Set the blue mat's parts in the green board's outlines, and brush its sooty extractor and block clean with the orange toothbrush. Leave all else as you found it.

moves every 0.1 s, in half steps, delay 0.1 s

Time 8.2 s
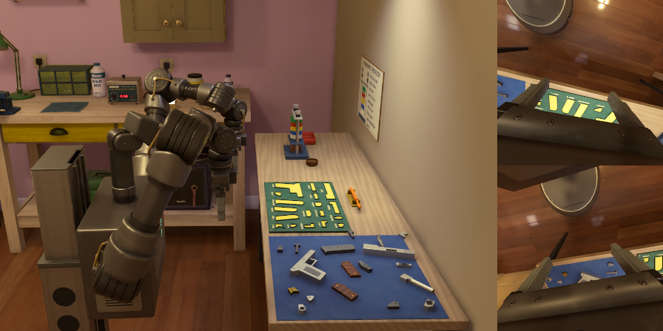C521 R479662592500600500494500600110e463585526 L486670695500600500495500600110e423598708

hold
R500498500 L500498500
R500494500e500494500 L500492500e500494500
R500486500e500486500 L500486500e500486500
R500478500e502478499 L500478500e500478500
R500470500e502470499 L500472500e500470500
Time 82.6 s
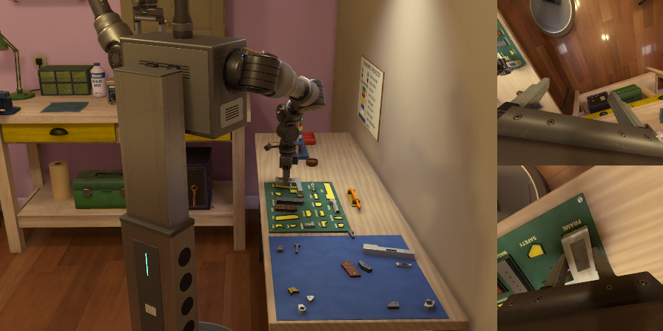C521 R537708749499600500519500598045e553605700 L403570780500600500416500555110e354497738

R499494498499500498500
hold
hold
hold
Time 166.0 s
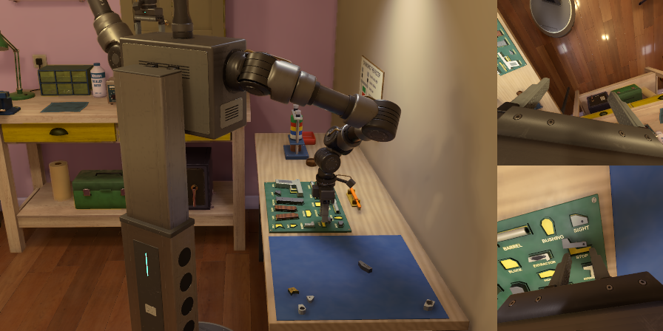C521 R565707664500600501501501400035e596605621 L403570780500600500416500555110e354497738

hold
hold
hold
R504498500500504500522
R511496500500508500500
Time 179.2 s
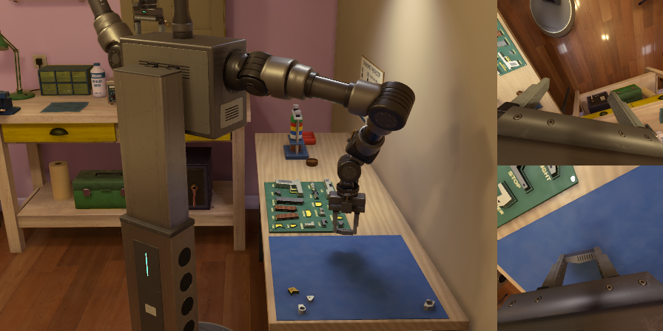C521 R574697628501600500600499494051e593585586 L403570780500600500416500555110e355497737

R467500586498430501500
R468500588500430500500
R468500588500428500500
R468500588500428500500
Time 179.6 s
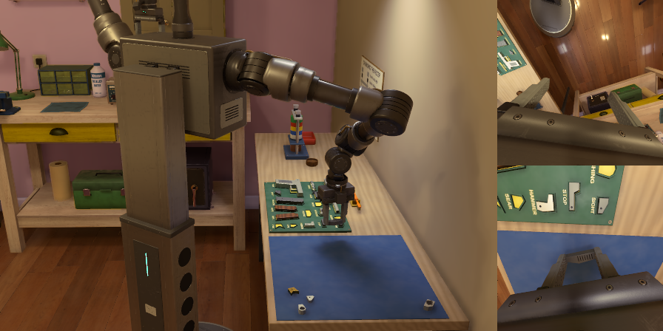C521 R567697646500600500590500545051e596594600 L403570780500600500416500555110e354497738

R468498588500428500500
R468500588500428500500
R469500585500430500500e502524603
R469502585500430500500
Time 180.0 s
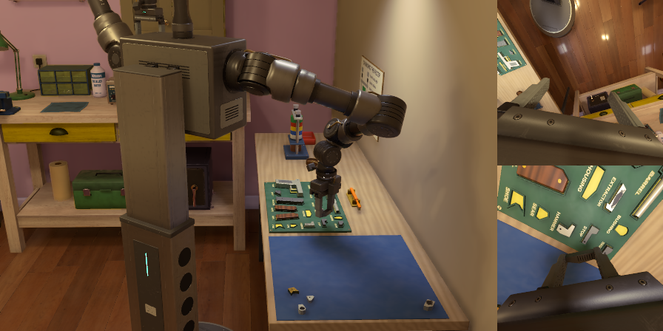C521 R561697663500600500559500580051e597600619 L403570780500600500416500555110e354497738

R469504585500430500500
R469512585500430500500
R470518583500432500500
R473528573500440500500
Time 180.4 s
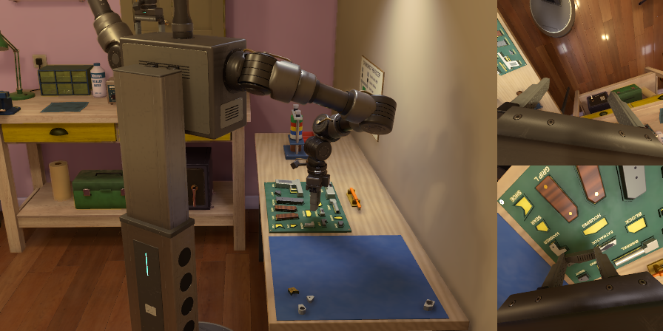C521 R556699677500600500523500597051e595604637 L403570780500600500416500555110e354497738

R478534558500452500500
R486540536500470500500
R494536517500484500500
R499524503
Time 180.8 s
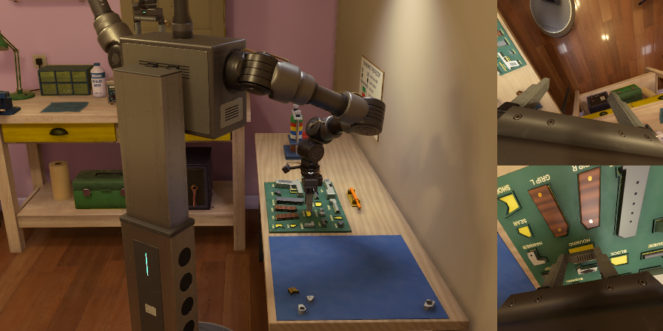C521 R553707685500600499499501600051e591609646 L403570780500600500416500555110e354497738

R500510500
hold
R500500500
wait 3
R500502500
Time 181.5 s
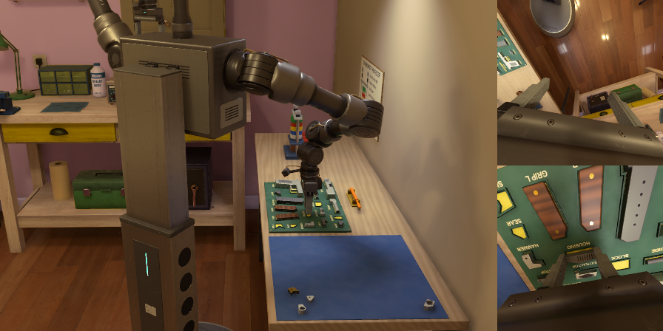C521 R553708685500600500499500600051e590610646 L403570780500600500416500555110e354497738

R500506500500498500500
R500508500
R500510500
R500508500
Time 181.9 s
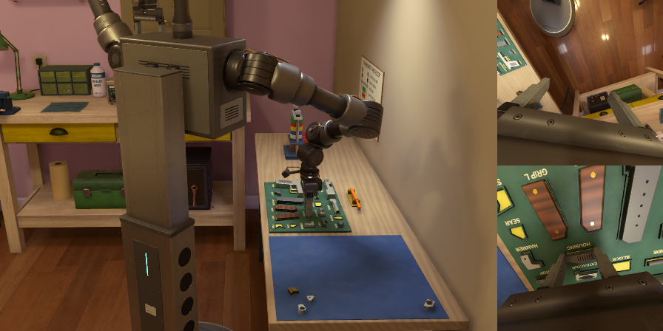C521 R553709685500600500498500600051e590611646 L403570780500600500416500555110e354497738

hold
hold
R500500500
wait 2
R500500500500500500510
R500500500500500500507
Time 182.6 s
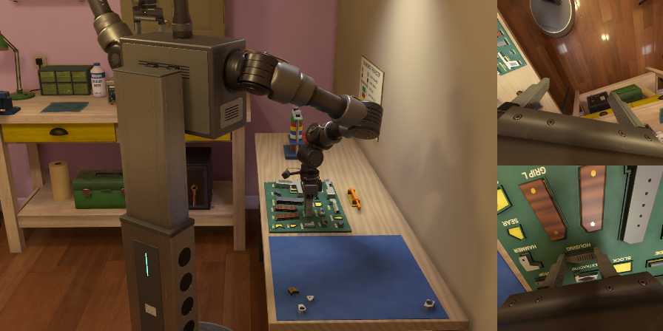C521 R553710685500600500498500600051e590611646 L403570780500600500416500555110e354497738

hold
hold
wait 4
R500494500
R499482498
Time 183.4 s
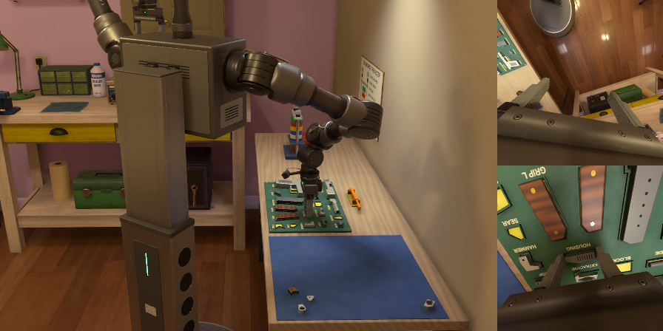C521 R553710685500600500498500600058e590611646 L403570780500600500416500555110e354497738

R500466489500504500500
R502450471500510500500
R502446441500518500500
R503454409500526500500
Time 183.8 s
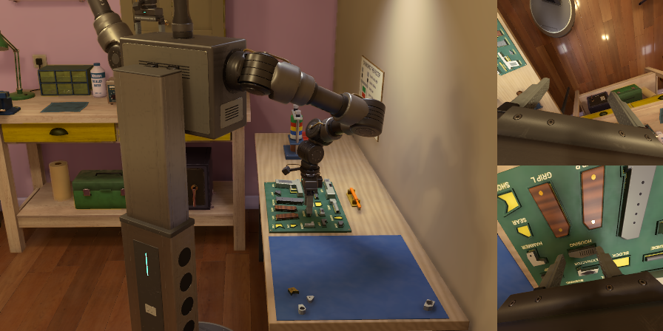C521 R553702681500600500504500600058e593607642 L403570780500600500416500555110e354497738

R504470386500532500500
R504482374500536500500
R500492371500538500500
R497498372500538500500e501474379
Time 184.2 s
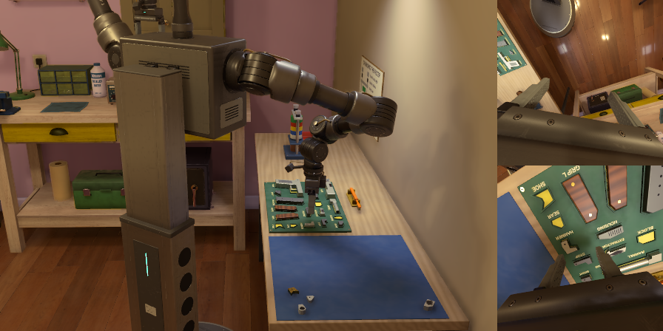C521 R554697658500600500526500597058e596603621 L403570780500600500416500555110e354497738

R495500373500538500500e496466377
R495500373500538500500
R492500372500538500500
R490500373501536502500
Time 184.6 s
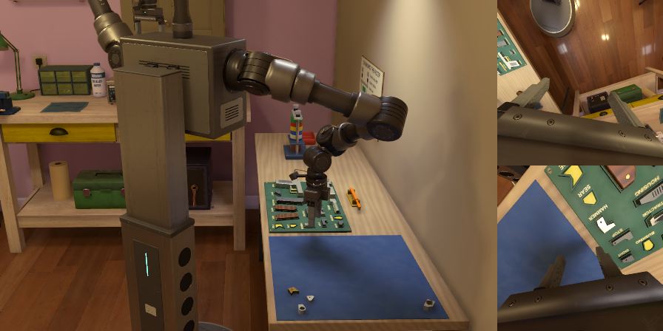C521 R553697637500600500546500589058e595596597 L403570780500600500416500555110e354497738

R488500373501536502500
R488500373500538500500
R487498374500538500500
R485498375500538500500
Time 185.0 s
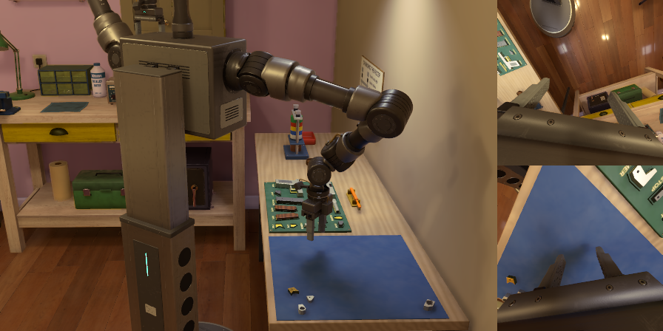C521 R551698610500600500569500573058e589584578 L403570780500600500416500555110e354497738

R483498376500538500500
R481500376502538499500
R481500376502538499500
R479500377502538499500
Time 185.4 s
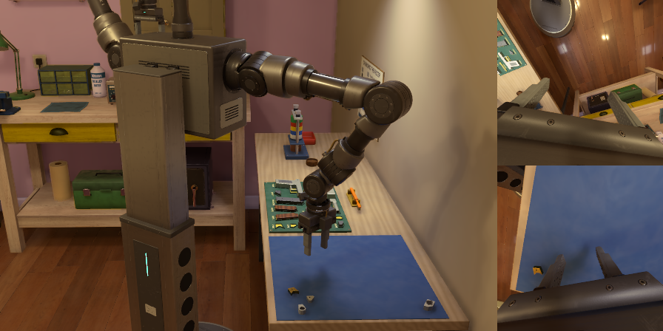C521 R548697586500600500584500554058e586577571 L403570780500600500416500555110e354497738

R477504378500538500500
R477510382500536500500
R477520393500532500500
R479528409501528497500e486556491
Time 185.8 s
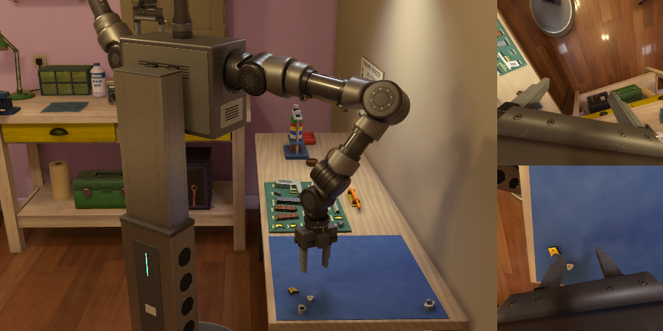C521 R544699566499600500594501535058e584581570 L403570780500600500416500555110e354497738

R484534438499520498500
R490536463500512500500
R497530488500504500500
R499518496
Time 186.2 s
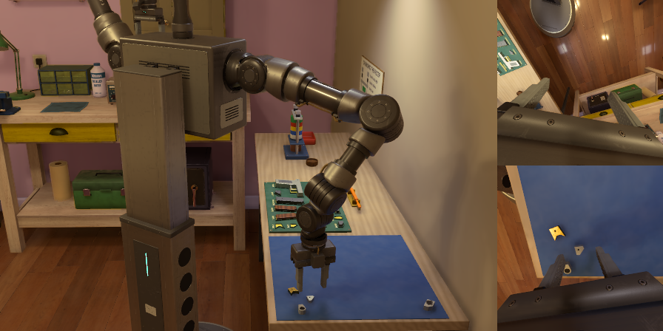C521 R541705555500600500597500523058e582590569 L403570780500600500416500555110e354497738

hold
R500502500
hold
hold
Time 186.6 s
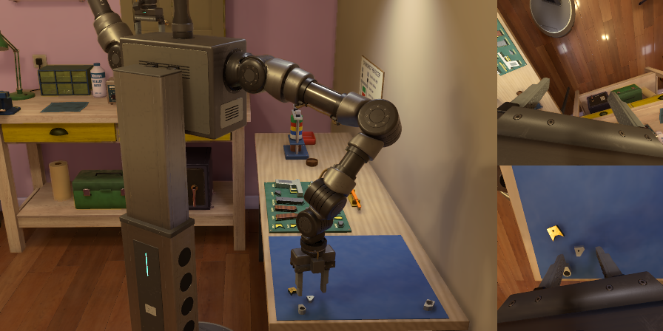C521 R541706554500600500597500523058e581591569 L403570780500600500416500555110e354497738

hold
R500506500500500500475
R500512500
R499522503
R501524502
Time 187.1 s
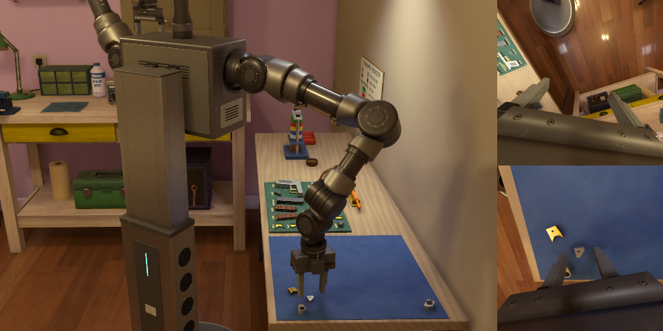C521 R541708555500600500597500523033e581593569 L403570780500600500416500555110e354497738

R500522500
R499512498
hold
R500500500
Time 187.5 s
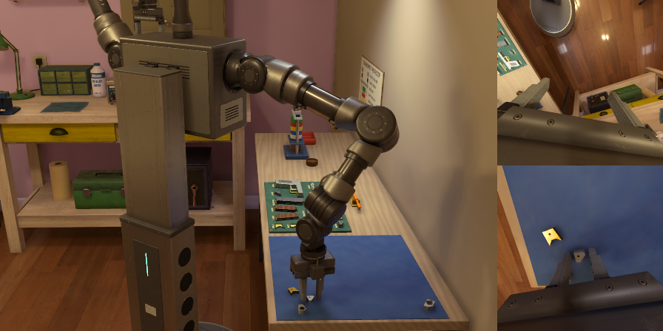C521 R541711555500600500597500523033e580595569 L403570780500600500416500555110e354497738

R500500500
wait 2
R500500500500502500478
hold
R500500500500500500500
hold
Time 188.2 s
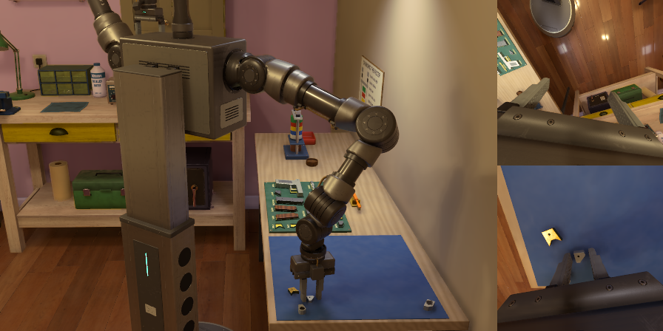C521 R541712555500600500597500523019e580595569 L403570780500600500416500555110e354497738

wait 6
R500498500
hold
R500492500
R500482500
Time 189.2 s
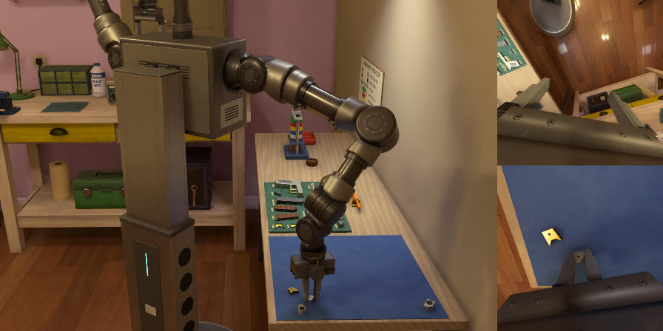C521 R541711555500600500597500523018e581595569 L403570780500600500416500555110e354497738

R505466507
R513452521500502500500
R527446545500504500500
R538448575500504500500
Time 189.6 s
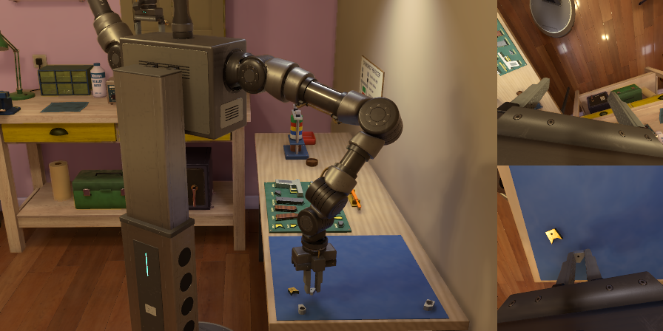C521 R544703558500600500598500522018e583586569 L403570780500600500416500555110e354497738

R547460597500506500500
R550474609500506500500
R545486613501506502500
R540494617503506501500
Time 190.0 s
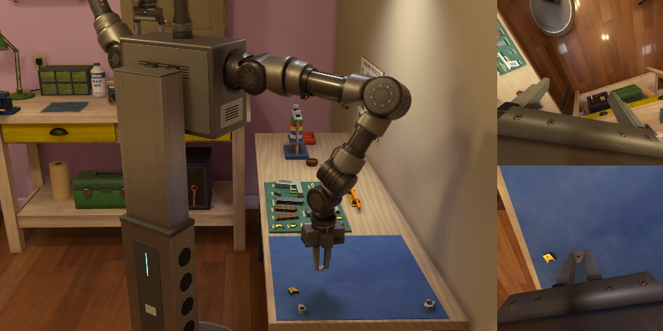C521 R553697580500600500598500518018e585573570 L403570780500600500416500555110e354497737

R532498619500508500500
R524500620500508500500
R514500623500506500500
R506500624500506500500
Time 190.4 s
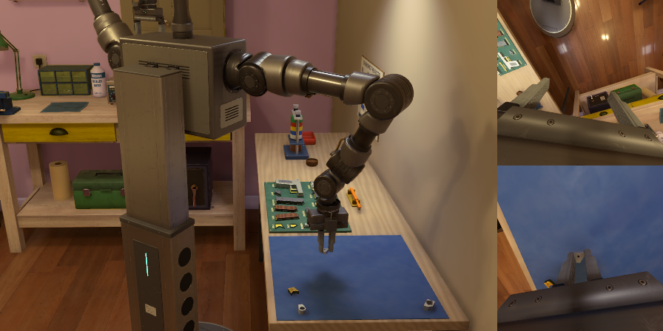C521 R557697600500600500599500513018e587576573 L403570780500600500416500555110e355497737

R496502624500506500500
R488502623498508501500
R479500620498508501500
R474500618498508501500e523594601
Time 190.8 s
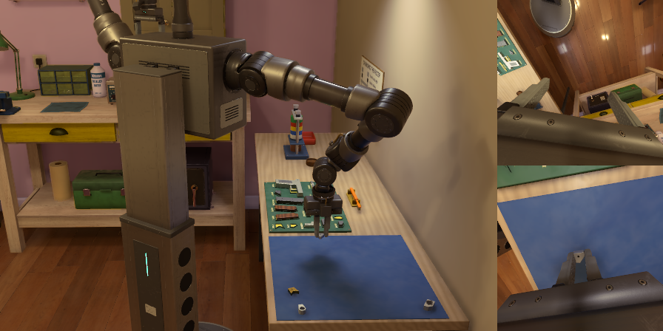C521 R555697624500600500600500509018e590591583 L403570780500600500416500555110e354497737

R467502617500506500500e517592620
R460504615499506498500e512592639
R451508610499506498500e503588647
R447514605497506499500e498572658
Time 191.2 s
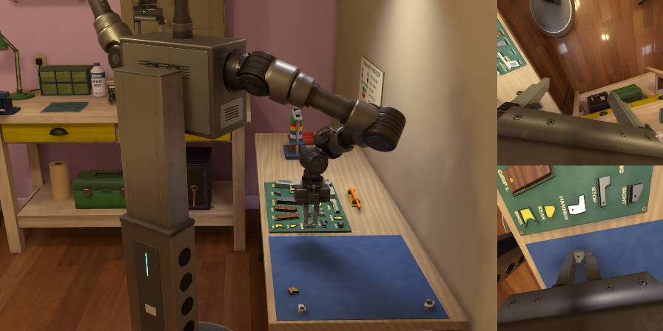C521 R546698648500600501600500504018e593608608 L403570780500600500416500555110e354497738

R450524591498506501500e492548647
R458534573e488530621
R469540547500504500500e485524575
R482538524
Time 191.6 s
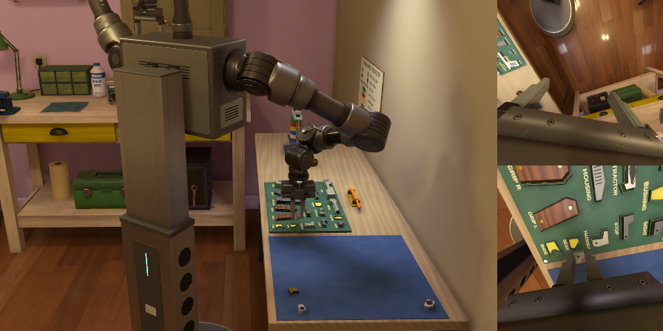C521 R539704661500600500600500502018e590616631 L403570780500600500416500555110e355497737

R492530507
hold
R500506500
hold
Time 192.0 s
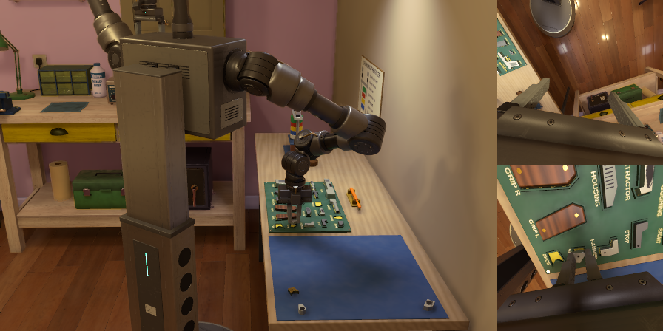C521 R538708662500600500600500501018e589618632 L403570780500600500416500555110e354497738

hold
hold
hold
R499504498
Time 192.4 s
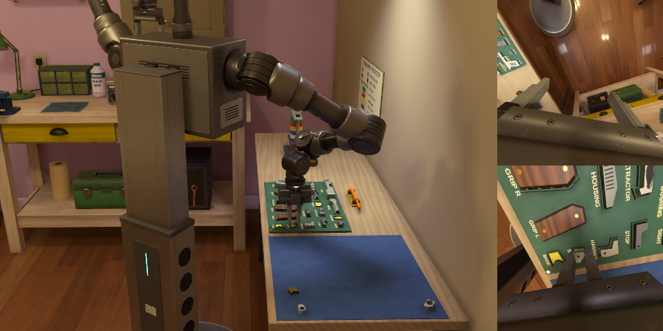C521 R538708662500600500600500501018e589618631 L403570780500600500416500555110e354497738

R499506498
R499510498
R500510500500502500500
R500510500
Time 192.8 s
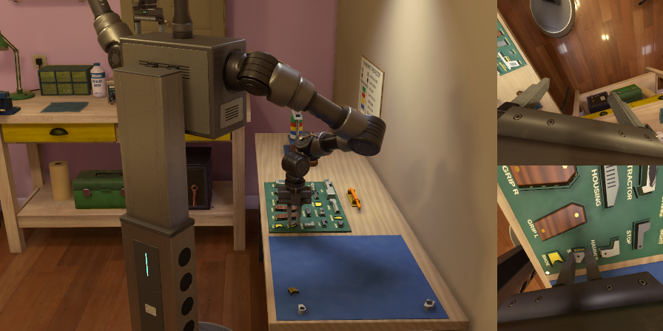C521 R538709661500600500600500501018e588619631 L403570780500600500416500555110e354497738

hold
R500502500
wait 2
R500502500500500500523
hold
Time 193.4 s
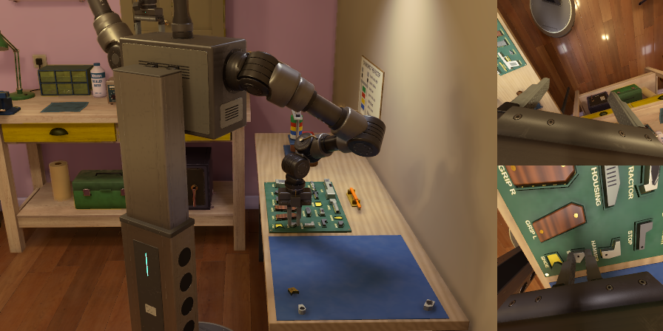C521 R538710661500600500600500500021e588619631 L403570780500600500416500555110e354497738

hold
hold
hold
hold
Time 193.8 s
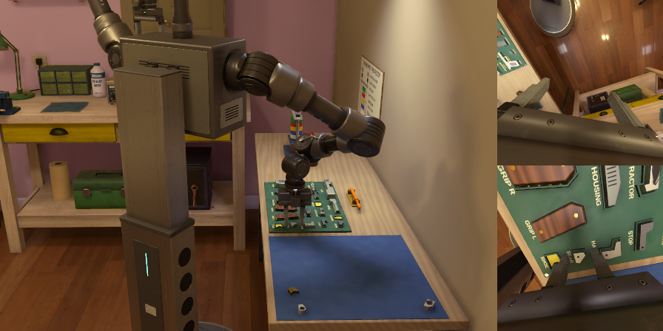C521 R538710661500600500600500500041e588619631 L403570780500600500416500555110e354497738

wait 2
R500492500
R502482499
R507466491500502500500
R516454474500508500500
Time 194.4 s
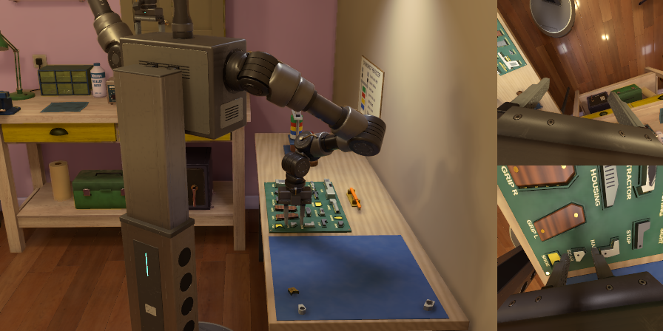C521 R539706661500600500600500500041e589618631 L403570780500600500416500555110e354497738

R529448450500516500500
R545454424500526500500
R553468401500532500500
R556480387500536500500
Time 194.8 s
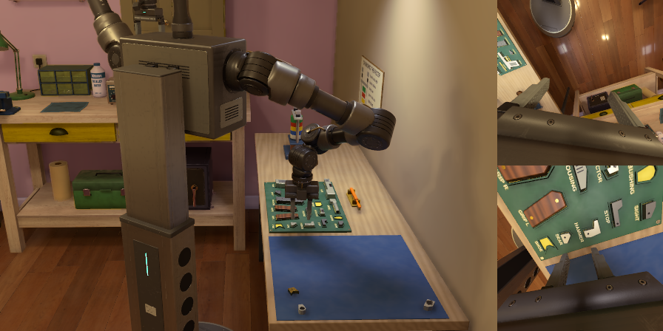C521 R546699649500600500599500485041e594608615 L403570780500600500416500555110e354497738

R551490385500536500500
R544496384500538500500
R537498382500540500500
R529498379500542500500
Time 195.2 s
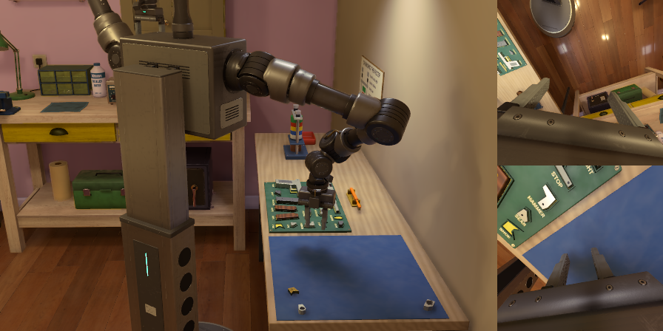C521 R555698627500600500592500461041e592593588 L403570780500600500416500555110e354497738

R522498377500542500500
R515500376500540500500
R506500375500542500500
R496500377502542499500
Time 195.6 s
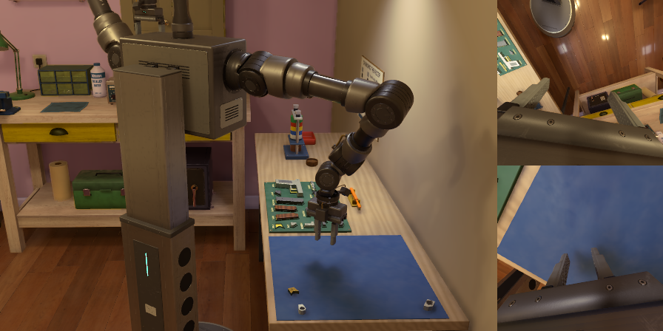C521 R558697600500600499576500435041e587577574 L403570780500600500416500555110e354497738

R486498377502542499500
R478498380502542499500
R468498381500542500500
R461500384500540500500
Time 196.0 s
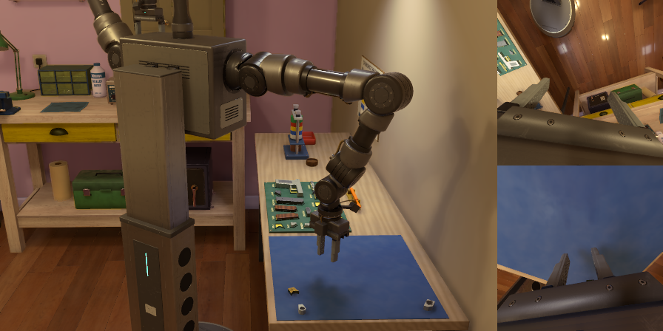C521 R555697580500600500558500419041e585572570 L403570780500600500416500555110e354497738

R453502387500540500500
R447504388499538498500
R440508392499538498500
R438512398499536498500e476578484
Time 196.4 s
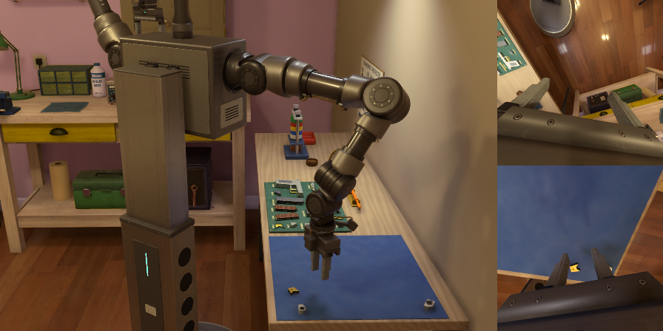C521 R545698558500600499536500407041e584580569 L403570780500600500416500555110e354497738

R441518411502532499500e468578478
R445526427502526499500e463574476
R461532451500518500500
R476536471
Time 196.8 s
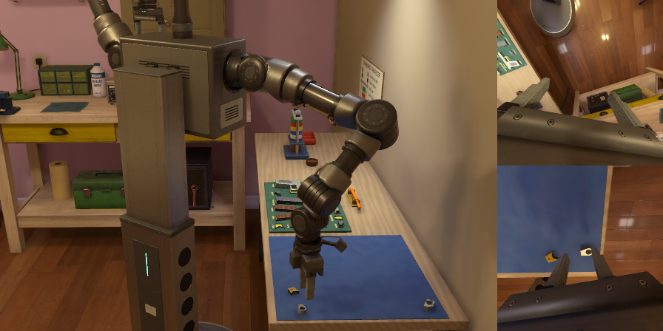C521 R535702544500600501519501402041e578594565 L403570780500600500416500555110e354497738

R491528488499504498500
R497518497
hold
hold
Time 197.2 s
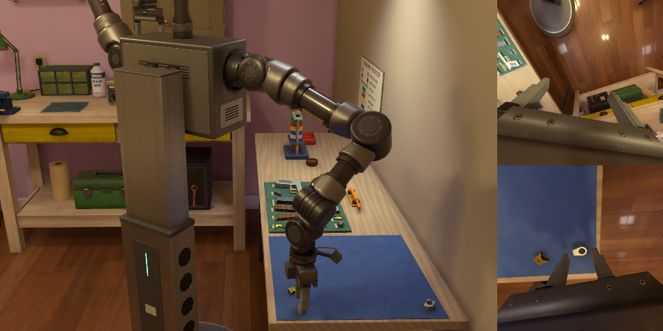C521 R534706542500600500517500401041e576598565 L403570780500600500416500555110e354497738

R500500500
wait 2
R500506500
R501514502500502500500
R501524502
R500526500
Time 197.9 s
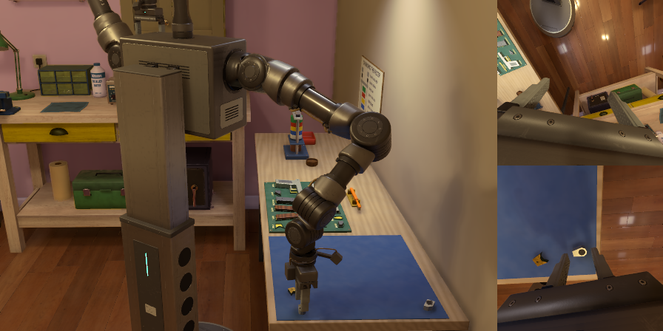C521 R534708542500600500516500401041e575599565 L403570780500600500416500555110e354497738

R500520500
R500512500
hold
R500502500
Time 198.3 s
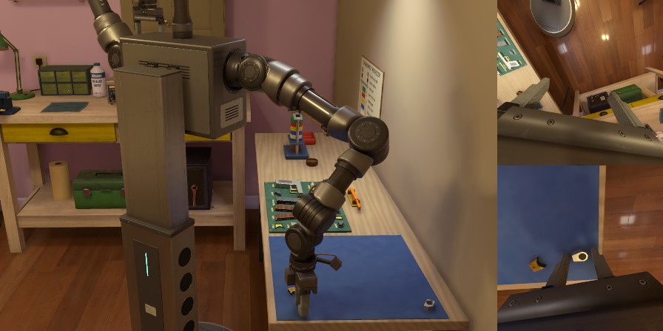C521 R534711542500600500516500401041e574601565 L403570780500600500416500555110e354497738

hold
hold
R500500500500500500478
hold
hold
